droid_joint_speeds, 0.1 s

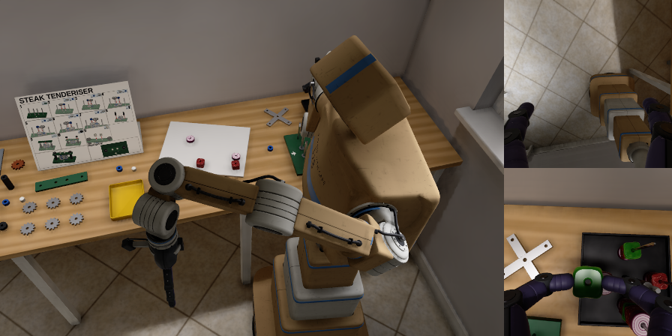R joints 1 14 103 109 30 -103 39, -49 -691 143, 9 -40 -91, -98 -18 -2, 28, tips 0 -23 130, 0 22 130. L joints 130 1 -147 48 -83 65 -151, 482 256 438, 0 0 -100, 0 -100 0, 126, tips 0 75 146, 0 -74 147. Torso joints 607. Base. Camera 347 701 1336, -6 -63 -77, -100 8 1

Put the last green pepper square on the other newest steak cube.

[-0.12, 0.43, 0.86, -0.56, -0.16, 0.01, -0.82, 0.89, 0.000, 0.000, 0.000, 0.000, 0.000, 0.000, 0.00, 0.00, 0.00, 0.00, 0.00, 0.00, 0.00, 0.00, 0.000, 0.000, 0.000, 0.000, 0.000, 0.000, 0.000, 0.000, 0.000, 0.00]
